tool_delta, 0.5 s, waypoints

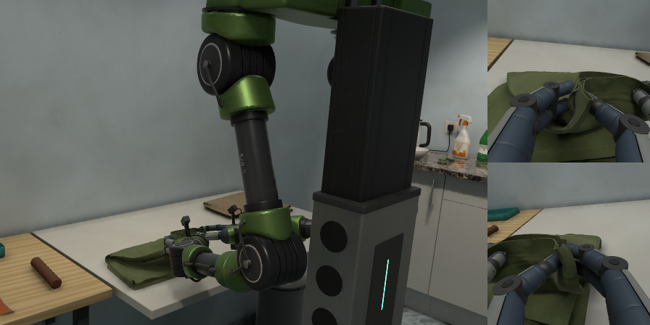R -93 514 1418, -84 22 49, 51 5 86, 1, tips 0 -14 145, 12 2 147, -12 7 146. L -172 514 1334, -53 21 82, 83 -5 56, 3, tips 0 18 145, 12 -2 147, -12 -2 146. Base. Camera 605, 1 20 98, 100 -6 0

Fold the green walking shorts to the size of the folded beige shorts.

R480499493500510498499t500530483i500477486m500478488 L480501492500509503497t500470484i500525485m500521488 B501500500
